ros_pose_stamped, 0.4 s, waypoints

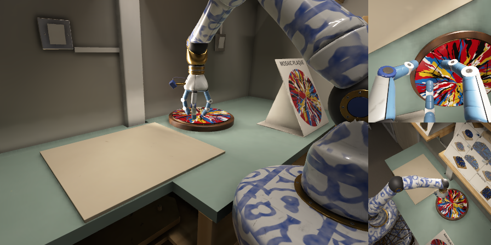R 573 -161 64, 1 -1 -100, 58 -81 1, 53, tips 0 -35 147, 30 17 147, -30 17 147. Base. Camera 29 421 294, 68 -66 -32, -69 -72 1
pose: {position: {x: 0.5730, y: -0.1612, z: 0.0636}, orientation: {x: 0.952, y: 0.307, z: 0.001, w: 0.007}}
gripper: {position: 0.0534}
thumb: {thumb_x: 0.0000, thumb_y: -0.0351, thumb_z: 0.1470}
index: {index_x: 0.0299, index_y: 0.0173, index_z: 0.1468}
middle: {middle_x: -0.0297, middle_y: 0.0174, middle_z: 0.1468}
base: {forward: 0.0000, left: 0.0000, turn_left: 0.000}

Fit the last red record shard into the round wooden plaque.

pose: {position: {x: 0.5726, y: -0.2035, z: 0.1129}, orientation: {x: 0.974, y: 0.218, z: 0.065, w: -0.022}}
gripper: {position: 0.0975}
thumb: {thumb_x: 0.0000, thumb_y: -0.0591, thumb_z: 0.1471}
index: {index_x: 0.0516, index_y: 0.0295, index_z: 0.1469}
middle: {middle_x: -0.0508, middle_y: 0.0293, middle_z: 0.1469}
base: {forward: 0.0000, left: 0.0002, turn_left: 0.000}
